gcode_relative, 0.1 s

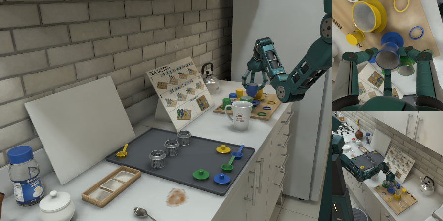R 43 -530 125, 5 -18 -98, 46 88 -14, 54, tips 0 -34 152, 31 18 152, -31 18 152. Base. Camera 899 746 539, -27 -90 -34, -95 30 -5

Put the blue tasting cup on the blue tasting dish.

G91 G1 X-0.7 Y-0.1 Z-2.9 A0.0 B0.0 C0.0 S38.9
